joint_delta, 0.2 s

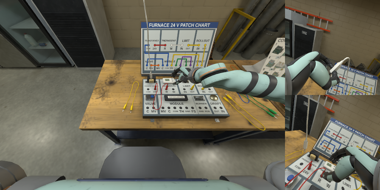R joints 61 76 -57 131 60 -68 110, 483 -170 207, 18 35 -92, 98 -6 17, 37, tips 13 14 104, 20 64 105, 6 64 105. L joints 116 65 -58 107 96 -85 154, 505 56 589, 44 -77 -47, -87 -50 0, 3, tips 15 -27 91, 15 -48 92, 5 -38 52. Torso joints 273. Base. Head 0 49. Camera 119 -1 570, 58 0 -81, 0 -100 0

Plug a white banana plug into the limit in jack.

R500500500500500500500501t500500500i500500500m500500500 L500500500500500500500497t501493496i501507496m500500501 B500500500 E500499
